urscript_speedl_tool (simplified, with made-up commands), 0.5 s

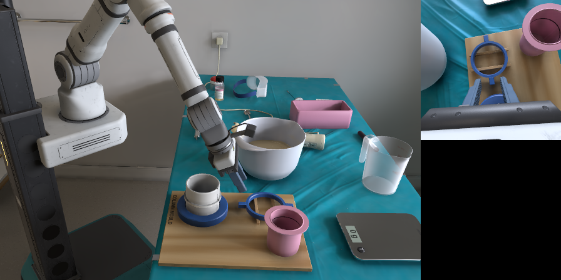R 95 592 820, 45 89 2, -8 6 -99, 37. Base. Camera 701, 1 49 87, 100 -2 0

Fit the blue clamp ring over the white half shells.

speedl(in_tool([0.012, -0.006, 0.044, -0.04, -0.18, -0.11]), a=5)
rq_move(162)
set_base([0.000, 0.000, 0.000])
